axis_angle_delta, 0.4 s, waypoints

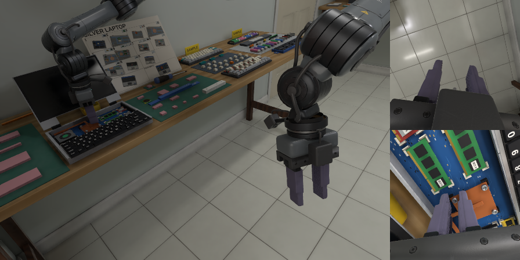R 576 -402 24, 0 0 -100, 53 85 0, 16. L 646 333 69, 21 22 -95, 72 -69 0, 41. Base. Camera 1020 337 446, -69 -47 -55, -51 86 -8

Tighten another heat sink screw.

right position: 0.1 0.0 0.7; rotation: 0.06 0.03 1.00 5.6; gripper: 2.2
left position: 0.0 0.1 0.0
base: 0.0 0.0 0.0
